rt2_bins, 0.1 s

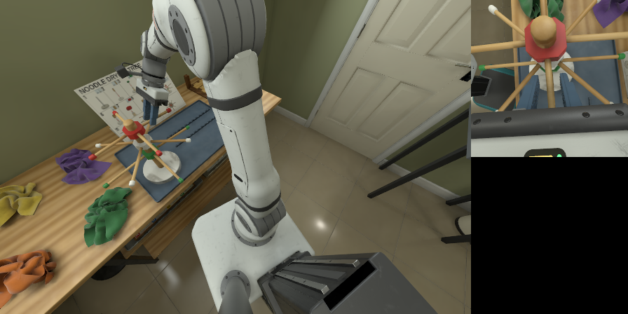R 507 187 275, -19 50 -85, 93 36 0, 30. Base. Camera -14 117 673, 48 -26 -84, -47 -88 0

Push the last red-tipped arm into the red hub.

0 128 128 136 128 128 128 185 128 128 128
